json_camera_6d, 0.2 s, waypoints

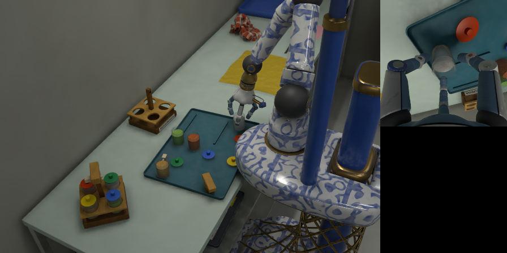R 204 -41 1670, -12 77 63, -96 7 -27, 63, tips 0 -40 147, 35 20 147, -34 20 147. Base. Camera 1927, -7 -77 -63
{"arm": {"position": [0.204, -0.041, 1.670], "rotation": [0.255, 0.638, -0.727, -0.959, 0.075, -0.272], "gripper": 0.063, "thumb": [0.000, -0.040, 0.147], "index": [0.035, 0.020, 0.147], "middle": [-0.034, 0.020, 0.147]}, "base": [0.000, 0.000, 0.000]}

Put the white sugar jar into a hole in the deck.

{"arm": {"position": [0.204, -0.041, 1.670], "rotation": [0.254, 0.639, -0.726, -0.960, 0.076, -0.270], "gripper": 0.063, "thumb": [0.000, -0.040, 0.147], "index": [0.034, 0.020, 0.147], "middle": [-0.034, 0.020, 0.147]}, "base": [0.000, 0.000, 0.000]}
